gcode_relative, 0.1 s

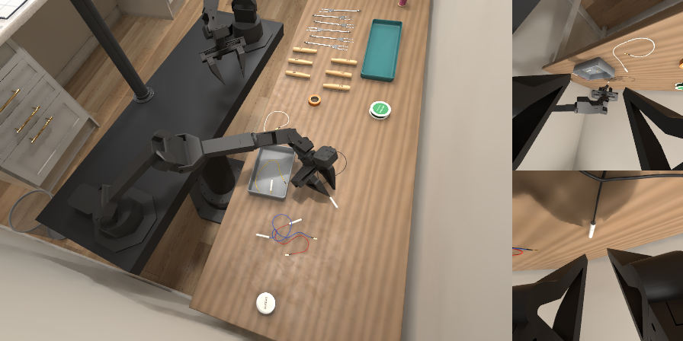R 638 -154 56, 74 -27 -62, 32 95 -3, 26. L 228 60 165, 57 -52 -64, 68 74 0, 66. Camera 653 -506 818, -28 38 -88, 90 42 -11

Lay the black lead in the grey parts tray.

T1 G91 G1 X3.0 Y-0.4 Z-1.6 A0.0 B-1.2 C-1.0 S26.0
